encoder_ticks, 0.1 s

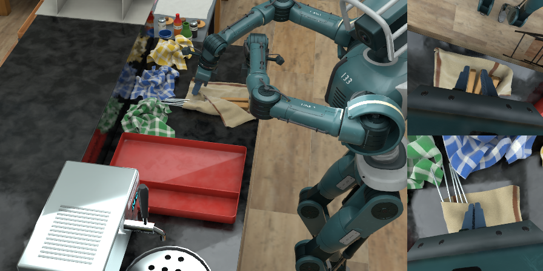R joints 97 26 -103 78 84 -71 -126, 604 -130 38, 31 0 -95, 0 -100 0, 2. L joints 91 -9 -89 76 90 -91 88, 402 -135 48, 1 0 -100, -6 100 0, 27. Torso joints 417. Base. Camera 341 1548 1359, 10 -73 -67, -99 -15 1
3156,2347,876,2939,3002,1245,617,2,3088,1945,1035,2910,3077,1009,3054,27,417,0,0,2048

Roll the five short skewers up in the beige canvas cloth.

3156,2347,876,2939,3002,1245,616,4,3084,1944,1033,2906,3074,1012,3051,27,417,0,0,2048
